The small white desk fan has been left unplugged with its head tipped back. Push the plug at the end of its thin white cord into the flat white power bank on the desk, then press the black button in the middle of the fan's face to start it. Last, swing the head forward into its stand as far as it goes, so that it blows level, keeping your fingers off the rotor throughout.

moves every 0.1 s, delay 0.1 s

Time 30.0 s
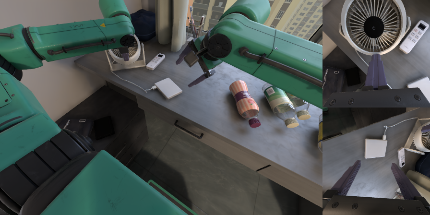C551 R520575346471585544452447570080e578534257 L461583382487587547597501525000e415536302

L500501499
L500503500502500500500
L500507502504500500500
L499511504505500500500
L498513504506500501500
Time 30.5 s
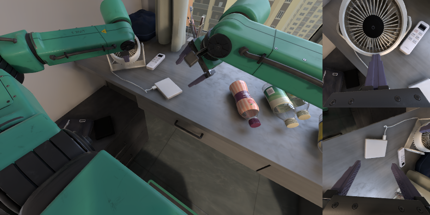C551 R520575346471585544452447570080e578534257 L461585383487585550597500525000e415538302

L498514505507500502500
L498514507508500502500
L498513507508500502500
L498511507507500502500
L497510507507500502500
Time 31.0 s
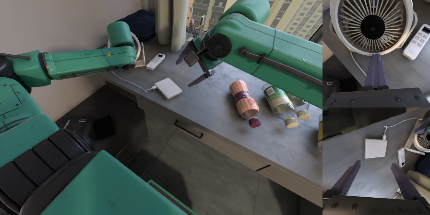C551 R520575346471585544452447570080e578534257 L460592387485578561597499525000e413546302

L497508507506500502500
L498507506505500501500
L498505505504500501500
L498504504504500501500
L498503505503500501500
